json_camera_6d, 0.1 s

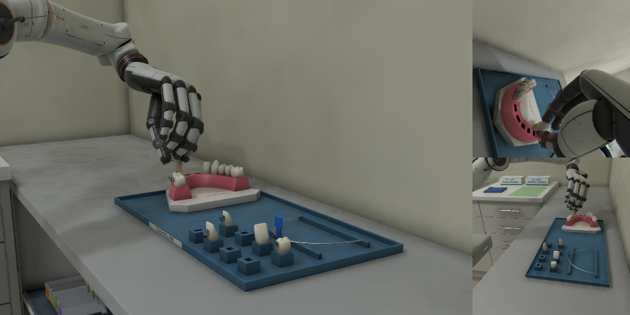R -119 -10 1156, 4 95 -30, 90 -16 -41, 14, tips 22 50 176, 30 85 178, 6 84 177, -18 80 172, -39 82 155. Base. Camera 1159, -2 -98 -19
{"arm": {"position": [-0.119, -0.010, 1.156], "rotation": [0.441, 0.256, 0.860, 0.897, -0.164, -0.411], "gripper": 0.014, "thumb": [0.022, 0.050, 0.176], "index": [0.030, 0.085, 0.178], "middle": [0.006, 0.084, 0.177], "ring": [-0.018, 0.080, 0.172], "little": [-0.039, 0.082, 0.155]}, "base": [0.000, 0.000, 0.000]}

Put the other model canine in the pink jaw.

{"arm": {"position": [-0.120, -0.008, 1.156], "rotation": [0.445, 0.258, 0.857, 0.895, -0.155, -0.418], "gripper": 0.000, "thumb": [0.023, 0.053, 0.175], "index": [0.030, 0.082, 0.177], "middle": [0.006, 0.085, 0.177], "ring": [-0.018, 0.080, 0.172], "little": [-0.039, 0.082, 0.155]}, "base": [0.000, 0.000, 0.000]}
